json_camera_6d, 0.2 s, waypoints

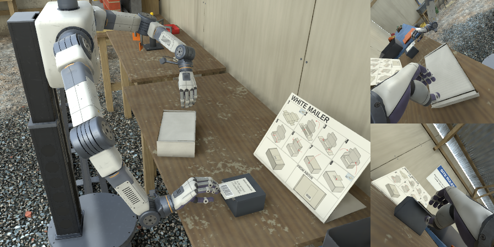R 91 231 1174, 92 23 31, 32 -91 -27, 32, tips 15 23 125, 21 70 125, 4 70 125, -12 71 122, -27 73 109. L -8 -94 1589, -1 86 52, -9 -51 85, 32, tips 15 -23 125, 21 -70 126, 4 -71 125, -12 -71 122, -27 -73 109. Base. Camera 883, 1 -86 -52
{"right": {"position": [0.091, 0.231, 1.174], "rotation": [-0.217, -0.345, 0.913, 0.318, -0.909, -0.268], "gripper": 0.032, "thumb": [0.015, 0.023, 0.125], "index": [0.021, 0.070, 0.125], "middle": [0.004, 0.070, 0.125], "ring": [-0.012, 0.071, 0.122], "little": [-0.027, 0.073, 0.109]}, "left": {"position": [-0.008, -0.094, 1.589], "rotation": [-0.995, 0.038, -0.087, -0.095, -0.515, 0.852], "gripper": 0.032, "thumb": [0.015, -0.023, 0.125], "index": [0.021, -0.070, 0.126], "middle": [0.004, -0.071, 0.125], "ring": [-0.012, -0.071, 0.122], "little": [-0.027, -0.073, 0.109]}, "base": [0.000, 0.000, 0.000]}

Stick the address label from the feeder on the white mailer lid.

{"right": {"position": [0.109, 0.227, 1.180], "rotation": [-0.219, -0.345, 0.913, 0.317, -0.910, -0.268], "gripper": 0.032, "thumb": [0.015, 0.023, 0.124], "index": [0.021, 0.070, 0.125], "middle": [0.004, 0.070, 0.125], "ring": [-0.012, 0.071, 0.122], "little": [-0.027, 0.073, 0.109]}, "left": {"position": [-0.008, -0.094, 1.590], "rotation": [-0.995, 0.038, -0.088, -0.095, -0.514, 0.852], "gripper": 0.032, "thumb": [0.015, -0.023, 0.125], "index": [0.021, -0.070, 0.126], "middle": [0.004, -0.071, 0.125], "ring": [-0.012, -0.071, 0.121], "little": [-0.027, -0.073, 0.109]}, "base": [0.000, 0.000, 0.000]}
